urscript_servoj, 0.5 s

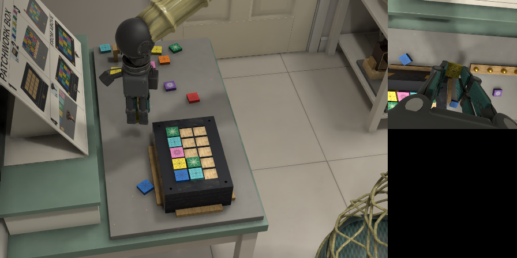R joints 126 2 42 72 -38 -67 37, 860 76 925, 1 0 -100, 11 -99 0, 30. Torso joints 486. Camera 612 1012 1916, 8 -67 -74, -99 -15 3
servoj([2.1934, 0.0343, 0.7302, 1.2629, -0.6585, -1.1662, 0.6408])
rq_move(188)
set_torso([0.486])

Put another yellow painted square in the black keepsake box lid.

servoj([2.3129, 0.0284, 0.8049, 1.5252, -0.6692, -1.0867, 0.6717])
rq_move(194)
